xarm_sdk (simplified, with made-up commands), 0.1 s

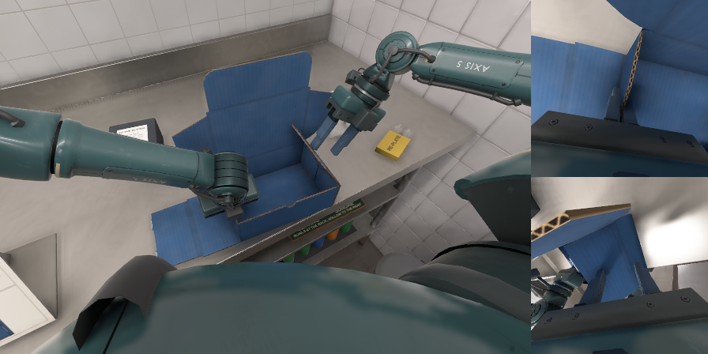R 402 -314 128, 1 49 -87, -16 -86 -49, 51. L 412 -78 18, 34 -1 -94, -2 -100 0, 2. Base. Head -24 51. Camera 97 -31 509, 57 -26 -78, -41 -91 0
right.set_servo_cartesian([401.6, -314.4, 127.7, -150.7, 3.9, -8.4])
right.set_gripper_position(392)
left.set_servo_cartesian([411.5, -78.1, 17.6, 179.9, -20.1, -1.1])
left.set_gripper_position(17)
base.move(0.0, 0.0, 0.0)
head.move(-24.2, 51.2)

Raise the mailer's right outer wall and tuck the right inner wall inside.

right.set_servo_cartesian([403.8, -305.0, 119.4, -153.1, 0.2, -2.0])
right.set_gripper_position(493)
left.set_servo_cartesian([411.9, -77.2, 8.7, 180.3, -20.2, -1.1])
left.set_gripper_position(1)
base.move(-0.1, 0.1, 0.0)
